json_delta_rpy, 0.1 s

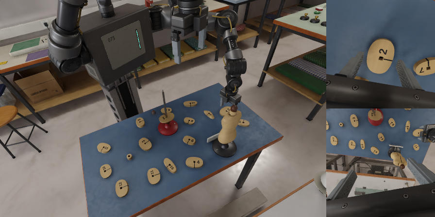R 528 1 534, 0 0 -100, 0 100 0, 110. L 551 324 35, -1 0 -100, 98 -17 -1, 72. Base. Camera 861 -409 809, -56 44 -71, 70 71 -11

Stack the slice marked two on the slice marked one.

{"left": {"position": {"x": -0.4, "y": -0.6, "z": -4.7}}}
